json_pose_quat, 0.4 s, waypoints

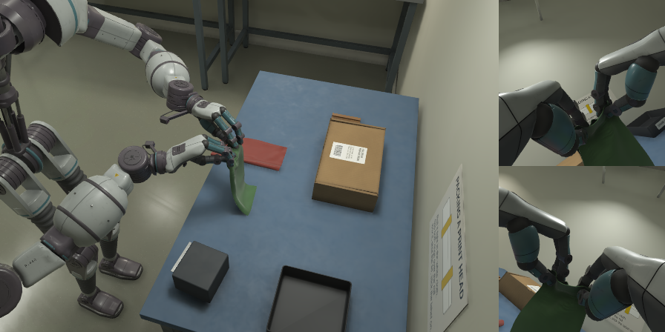R 631 50 1046, 73 32 -60, 55 24 80, 0, tips 25 66 145, 31 81 158, 5 70 156. L 629 128 1048, 73 -32 -61, -56 23 -80, 0, tips 23 -57 149, 31 -74 156, 6 -70 155. Base. Camera 950 -733 1939, -20 65 -74, 96 29 0
{"right": {"position": [0.631, 0.050, 1.046], "rotation": [0.246, 0.488, 0.749, 0.375], "gripper": 0.000, "thumb": [0.025, 0.066, 0.145], "index": [0.031, 0.081, 0.158], "middle": [0.005, 0.070, 0.156]}, "left": {"position": [0.629, 0.128, 1.048], "rotation": [0.241, -0.498, 0.745, -0.373], "gripper": 0.000, "thumb": [0.023, -0.057, 0.149], "index": [0.031, -0.074, 0.156], "middle": [0.006, -0.070, 0.155]}, "base": [0.000, 0.000, 0.000]}

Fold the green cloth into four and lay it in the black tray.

{"right": {"position": [0.685, 0.045, 1.086], "rotation": [0.234, 0.496, 0.756, 0.356], "thumb": [0.027, 0.083, 0.135], "index": [0.030, 0.068, 0.154], "middle": [0.006, 0.068, 0.155]}, "left": {"position": [0.683, 0.124, 1.088], "rotation": [0.229, -0.506, 0.754, -0.351], "thumb": [0.025, -0.066, 0.145], "index": [0.029, -0.068, 0.154], "middle": [0.006, -0.068, 0.154]}}
